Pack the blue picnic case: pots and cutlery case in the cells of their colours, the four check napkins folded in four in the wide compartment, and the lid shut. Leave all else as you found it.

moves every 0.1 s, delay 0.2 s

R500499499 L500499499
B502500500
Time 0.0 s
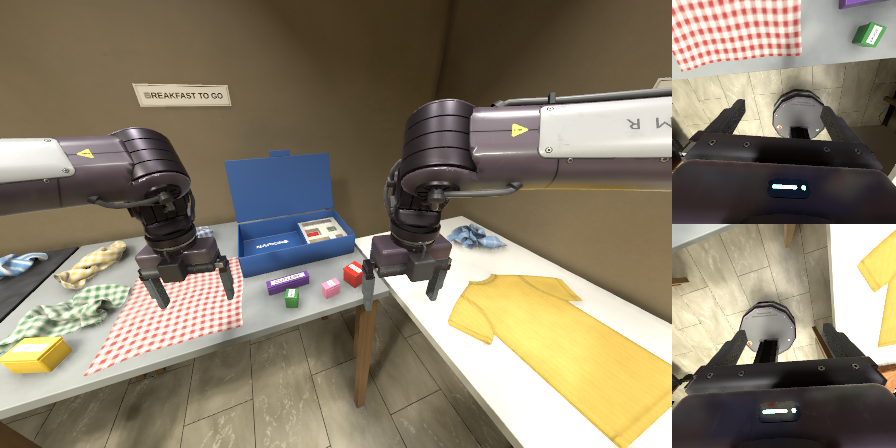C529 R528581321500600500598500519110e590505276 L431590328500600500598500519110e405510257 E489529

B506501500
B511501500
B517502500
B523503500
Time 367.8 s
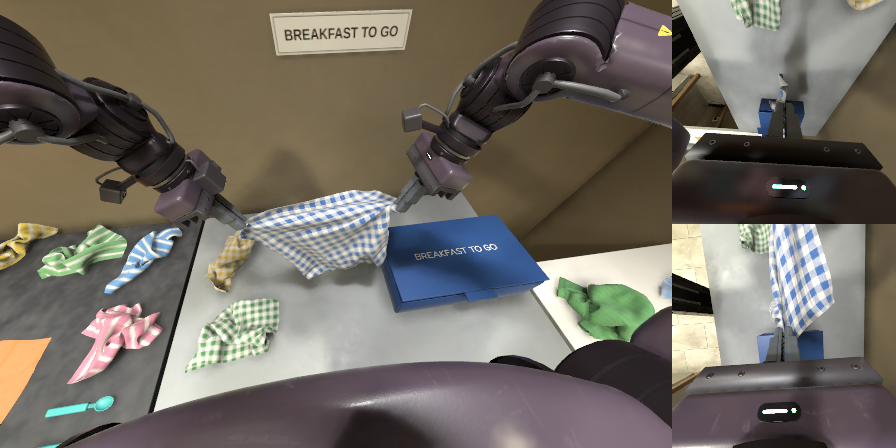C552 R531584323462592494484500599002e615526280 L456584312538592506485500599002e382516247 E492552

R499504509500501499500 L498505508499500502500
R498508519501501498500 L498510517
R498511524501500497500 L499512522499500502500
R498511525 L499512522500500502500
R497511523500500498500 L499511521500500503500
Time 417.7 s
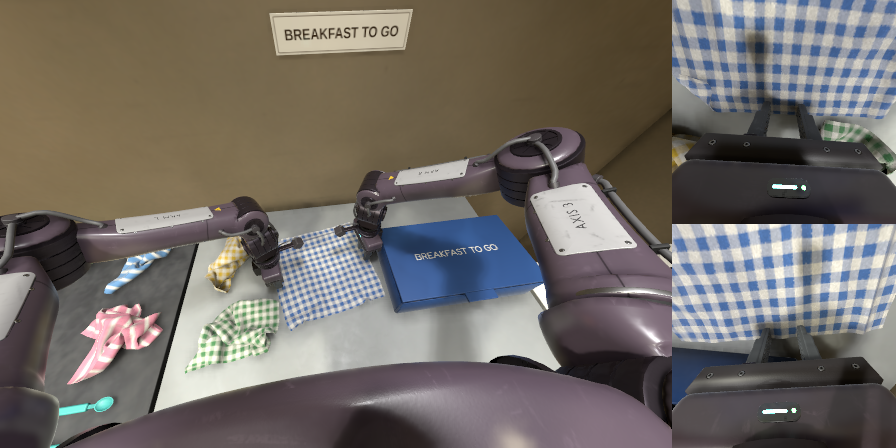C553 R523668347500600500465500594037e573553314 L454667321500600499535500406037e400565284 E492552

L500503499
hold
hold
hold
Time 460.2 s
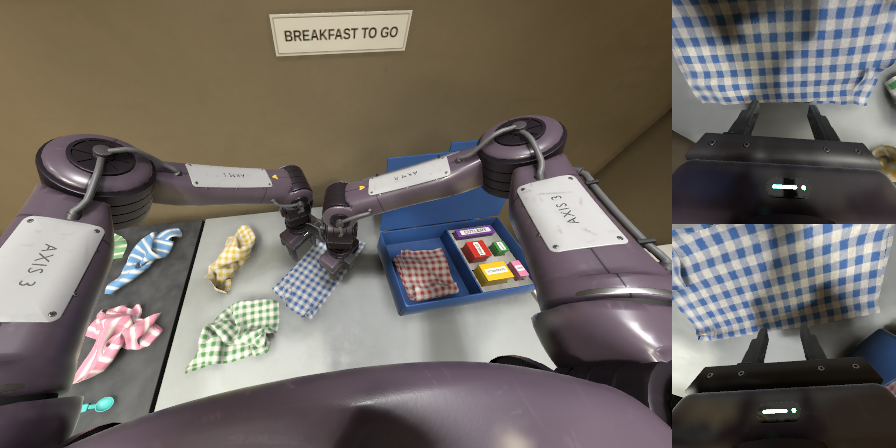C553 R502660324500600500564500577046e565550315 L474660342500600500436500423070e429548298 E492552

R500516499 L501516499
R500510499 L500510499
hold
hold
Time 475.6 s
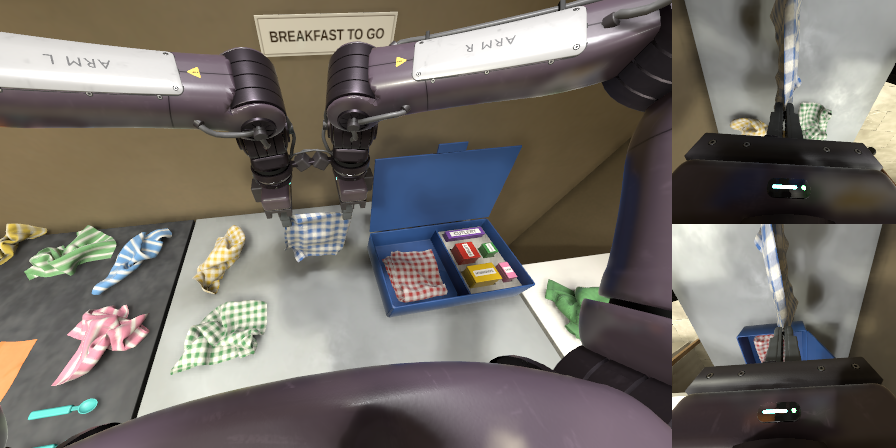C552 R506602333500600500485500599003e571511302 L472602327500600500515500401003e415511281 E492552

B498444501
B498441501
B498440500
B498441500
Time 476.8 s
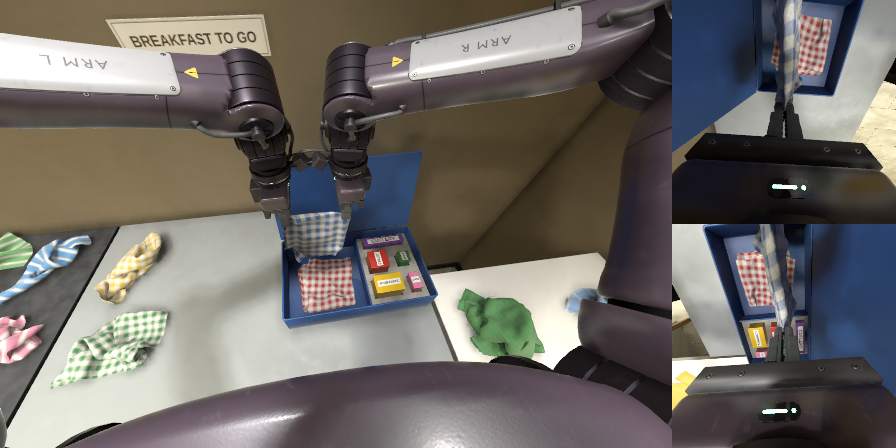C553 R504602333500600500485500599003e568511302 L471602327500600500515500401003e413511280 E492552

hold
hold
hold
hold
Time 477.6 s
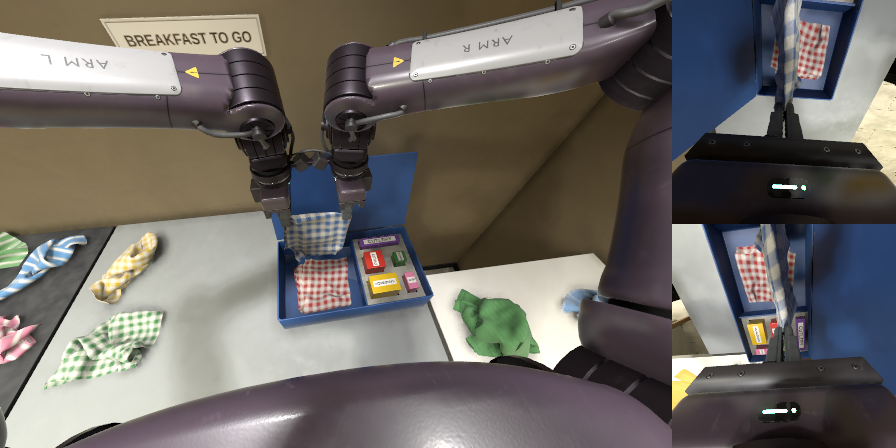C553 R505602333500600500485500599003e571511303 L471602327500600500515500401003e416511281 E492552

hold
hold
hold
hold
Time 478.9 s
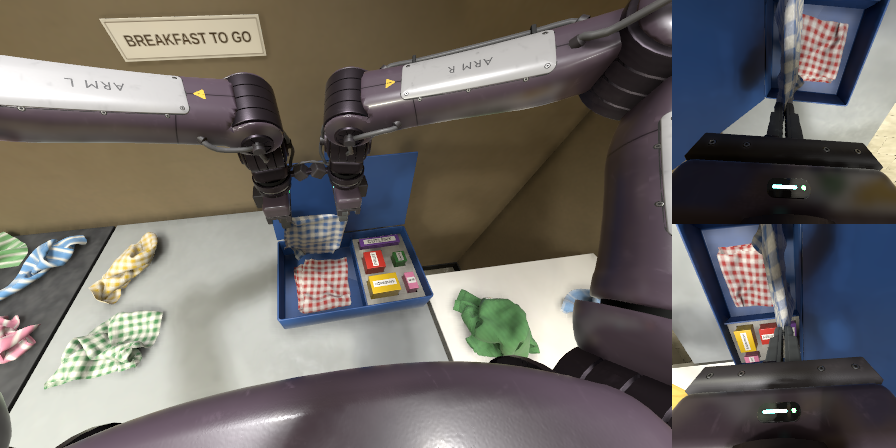C553 R503610337498600508484492598003e570515305 L470610332499600507516507402003e415515283 E492552

R498513505 L498514505503500500500
R500514503501500500500 L499514503
R500515502 L499514502
R500514501e493506504 L499515501e506506506
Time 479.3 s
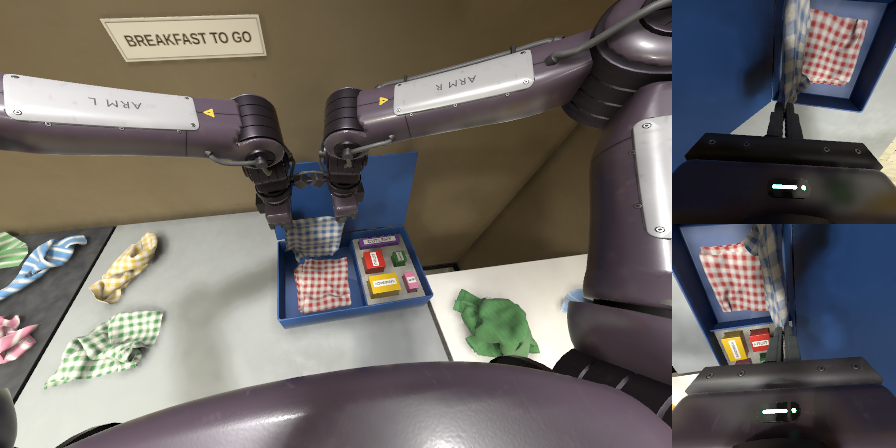C553 R502616341498599513484486598003e568518307 L469616335498599513516513402003e415518285 E492552

R500514501 L499514501
R500514501 L500513501
R501514499 L500514499
R501514497 L500514497
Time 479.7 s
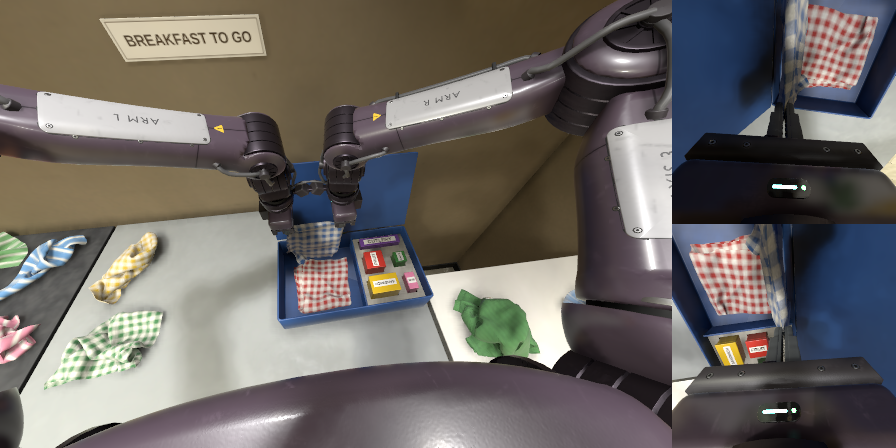C553 R502623342498599514484486598003e567521309 L468623336498599514516514402003e416521286 E492552

R501512494 L500513493
R502511489499500500500 L501511489499500500500
R502510486 L502510486498500500500
R503511484498500499500 L502510484
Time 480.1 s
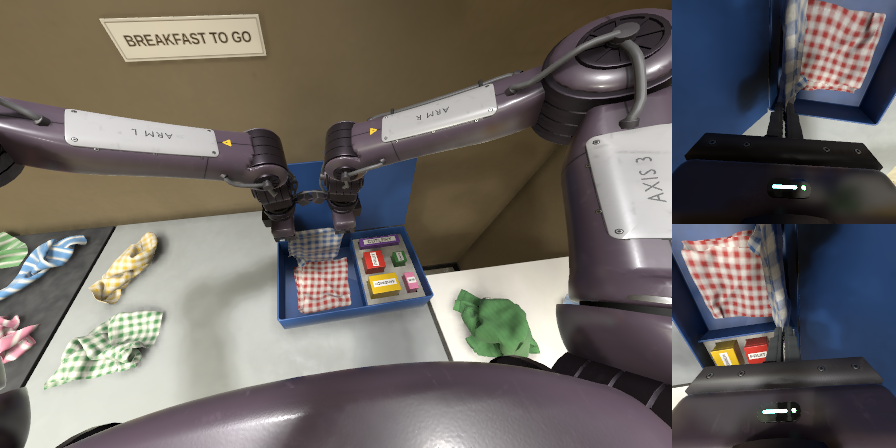C553 R502629341498599514484486598003e566524310 L468629335498599513516514402003e416524288 E492552

R503511484 L502510484499500500500
R502511485499500500500 L502511485498499500500
R502512485498500500500e498505502 L502512485
R503513485 L502513484499500500500
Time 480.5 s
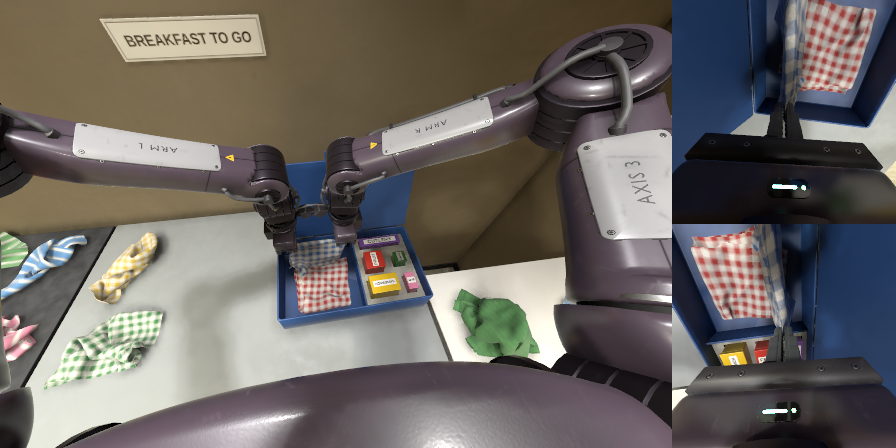C553 R503634335498599511484489598003e566527311 L469634329498599511516511402003e415527289 E492552

R502513485499500499500 L501513485499500500500
R502514485498500499500 L501514485498500500500e502507503
R502514485 L501514486498500500500e502506503
R503514485499500500500 L502514486498500499500e501508503
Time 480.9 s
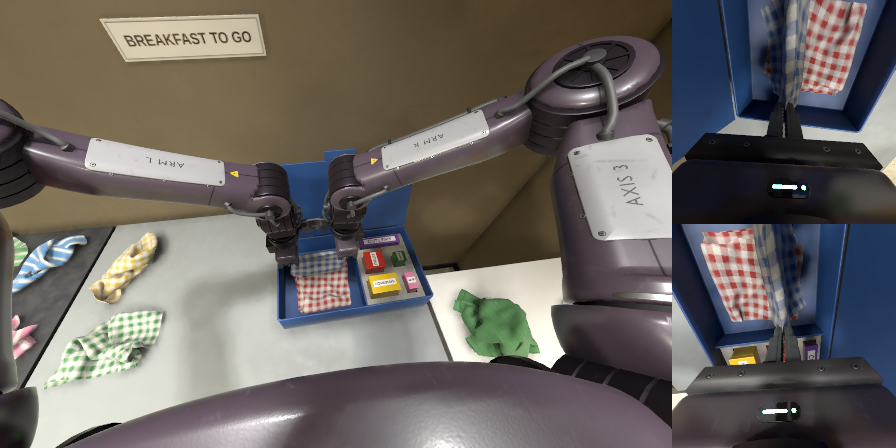C553 R504640329499600509484491598003e566530312 L470640323498600509517509402003e415530290 E492552

R503513485498500500500 L502513485
R502514486 L502513484499500500500
R502514486499500500500 L502514485498500500500
R503514485498500499500e500514503 L502514485498500500500
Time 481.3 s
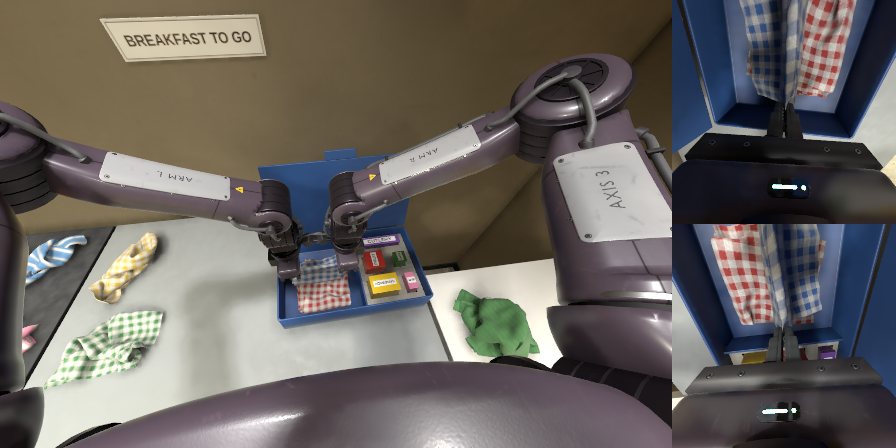C553 R505647322499600506484494598003e566533313 L471647317499600506516506402003e416533291 E492552

R503513485498500499500e503518503 L502513486499500500500
R502514485e503518503 L502514485498500500500e499516503
R502514486499500500500e500514502 L502514485e495521502
R502514486498500500500e498511502 L501514485499500499500
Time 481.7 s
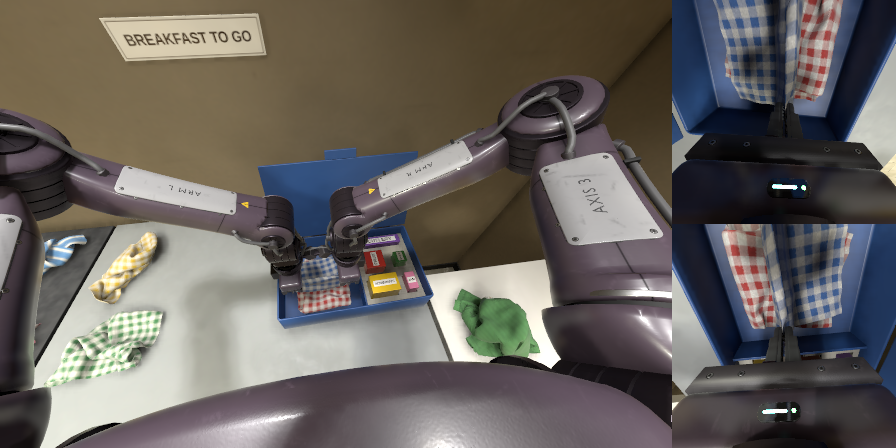C553 R506653316500600503484497599003e566539315 L472653311499600504516504401003e416538293 E492552

R502514485 L501514485498500499500
R502513486499500499500 L501512487
R502508491 L501507491
hold
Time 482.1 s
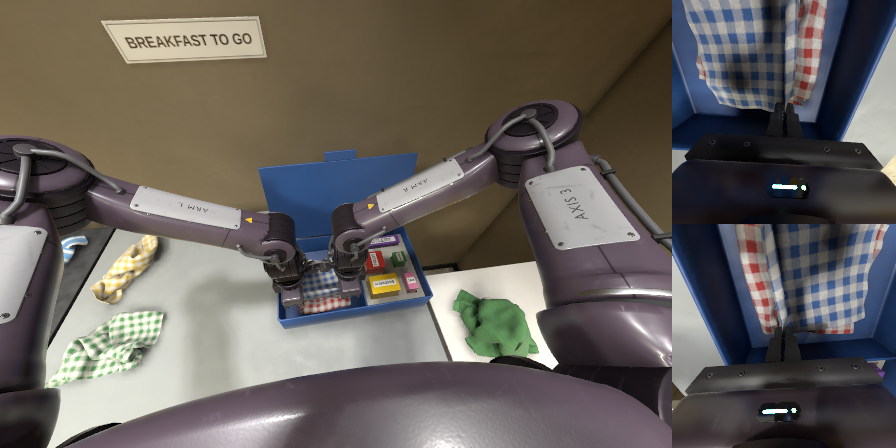C553 R507661310500600501484499599003e566546315 L473661305500600501516501401003e415546293 E492552

L500500499
hold
hold
R501501498499499501500 L500501498499500500500
R502502498e507507499 L500502497
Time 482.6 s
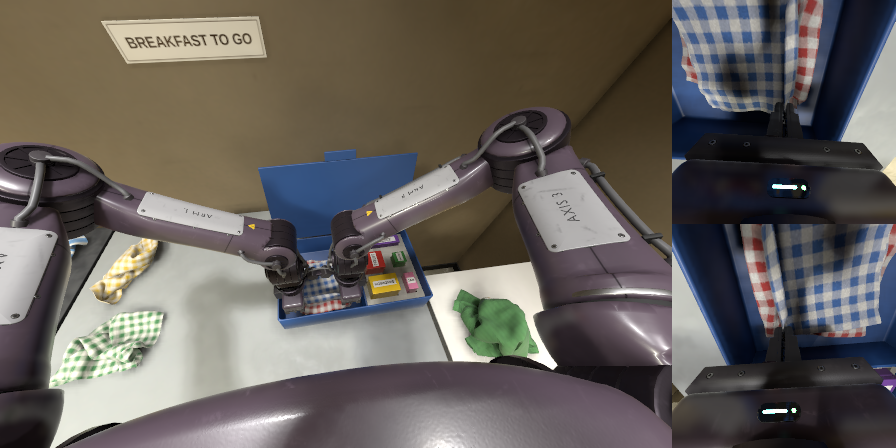C553 R507663308500600500484500599003e565547316 L473663303500600500516500401003e416547294 E492552

R502502499 L501502497
hold
hold
hold
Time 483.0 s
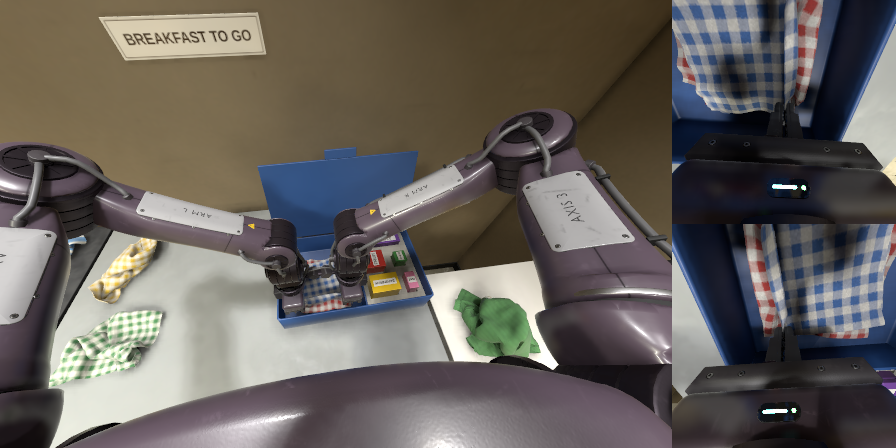C553 R507662308499600499483500599003e567548315 L474662302501600499516499401003e415547294 E492552

R500500499500500500515 L499499499500500501514
hold
hold
hold
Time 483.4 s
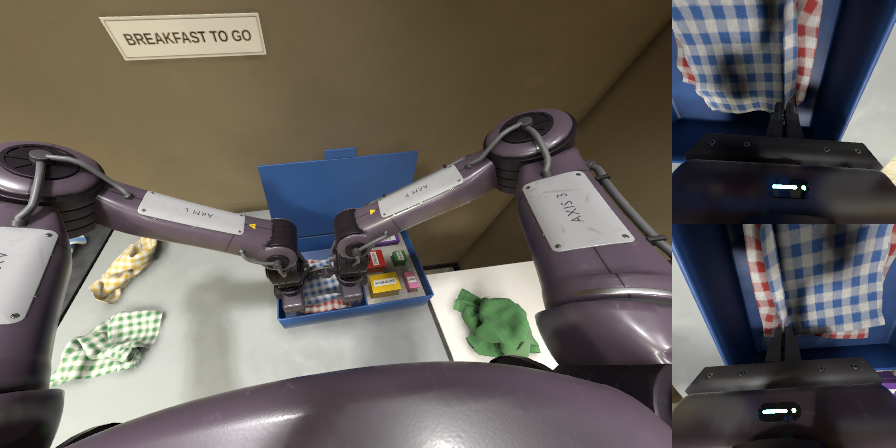C553 R507662308499600499483500599003e567548315 L474662302500600499516499401004e416547294 E492552

hold
hold
hold
hold
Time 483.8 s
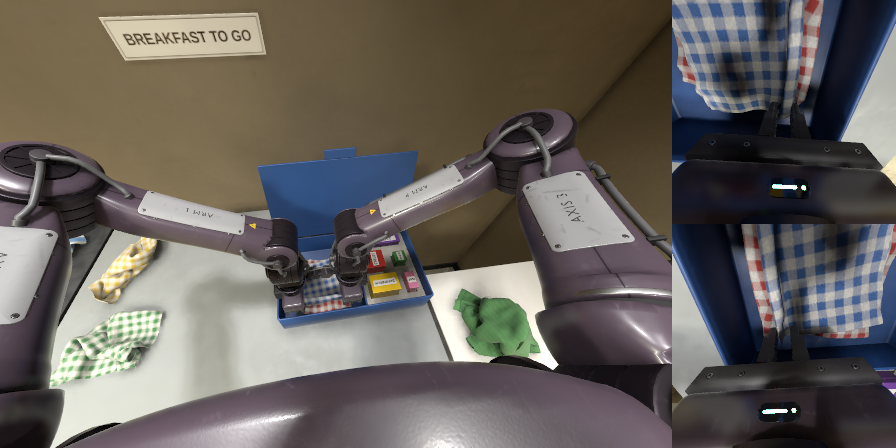C553 R508662308499600499483501599018e567548315 L474662302500600499516499401017e416547294 E492552

hold
hold
L500500499
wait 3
R501498494 L501498495
R501496490 L501496491501500499500
R501495489501500499500 L501495490
R501493490 L501494491
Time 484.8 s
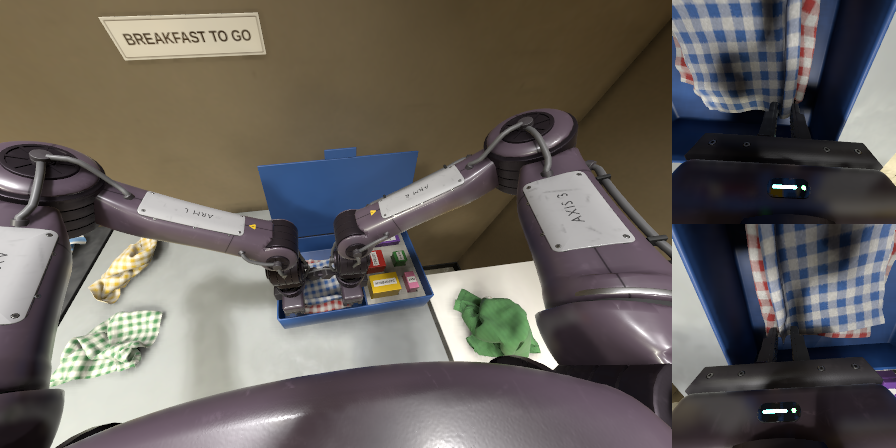C553 R508662307499600499483501599018e567548315 L474662301500600499516499401017e416547294 E492552

R501490493 L501491494
R501488496 L501487496
R500486497 L501485497
R500484497 L500484497
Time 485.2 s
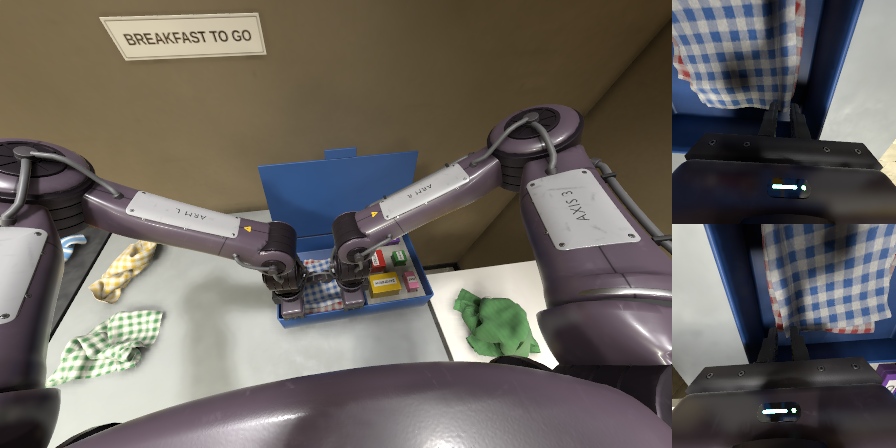C553 R508658304500600500483500599018e567546315 L474658298501600500516500401017e415546293 E492552

R500484498 L499484499
R500484500 L500485499e498489498
R500485501 L500485501e499488498
R500486503 L499486503
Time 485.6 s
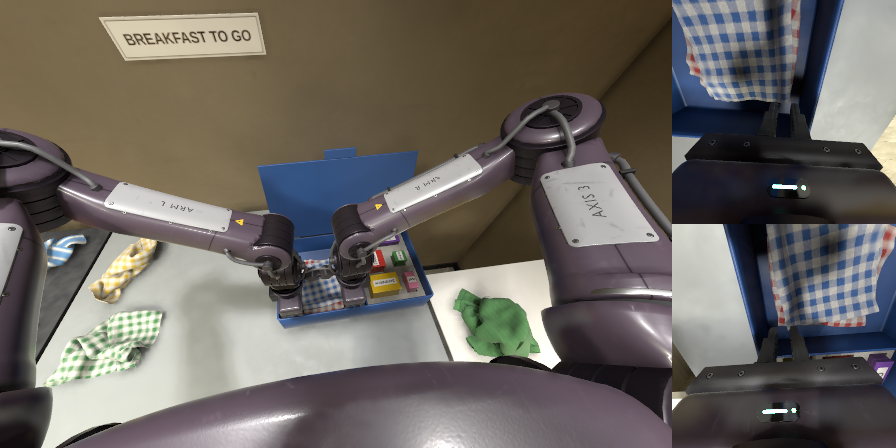C553 R508652303500600500483500599018e569543315 L474652297501600500516500401017e413542292 E492552

R500486504 L498486504
R500486505 L498486505
R500486505 L498486504
R500486504 L499486504
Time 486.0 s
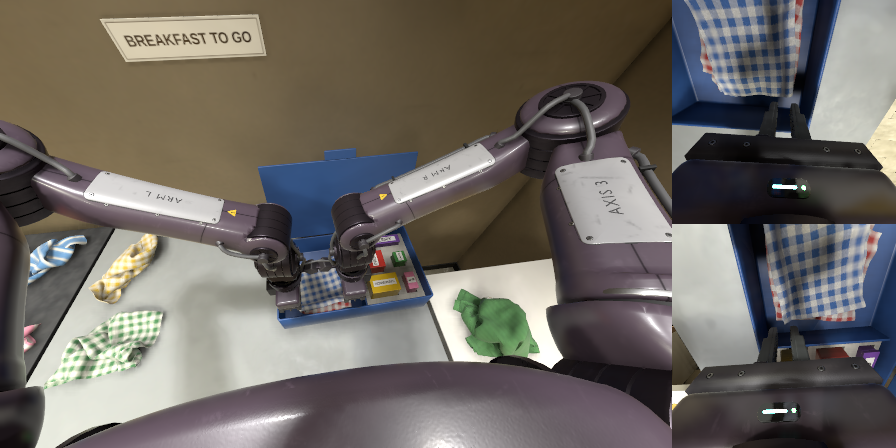C553 R508646305500600500483500599018e570539314 L474646299501600500516500401017e412538291 E492552

R500486505 L499487504
R501487505 L498486505
R501486505e503490497 L498486505
R500486505e502490497 L498486505
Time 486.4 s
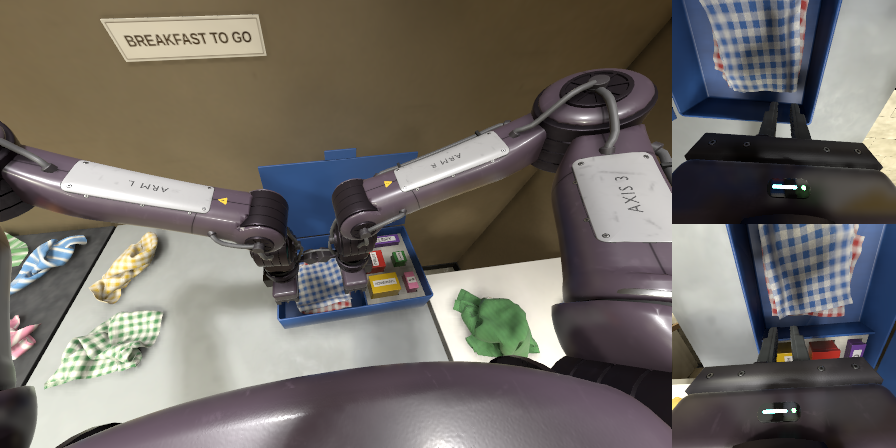C553 R508640308500600500483500599018e572536313 L473640302500600500516500401017e410534289 E492552

R500486505e503492497 L498485505
R500485506e504492497 L498485505
R501484506 L498484505
R501484506 L497484505
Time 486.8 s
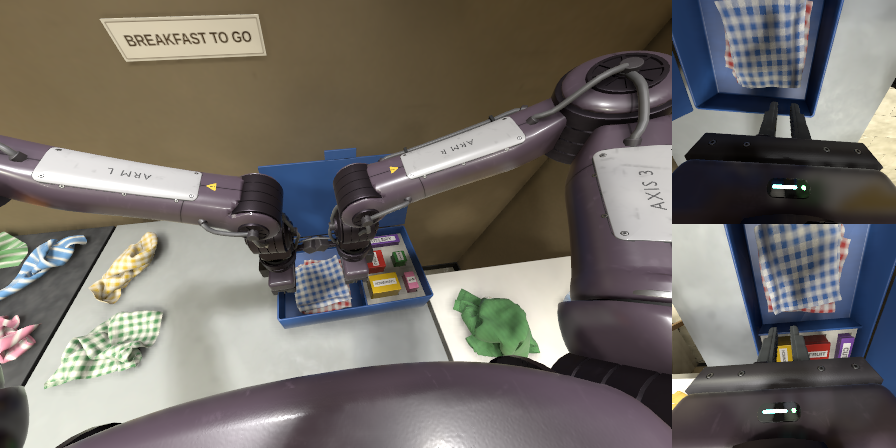C553 R508634310500600500483500599018e574531311 L472634304501600500516500401017e409530287 E492552

R501484506 L497484506
R501484506 L498484506e500490496
R501484505 L498484505
R500483505 L497484505
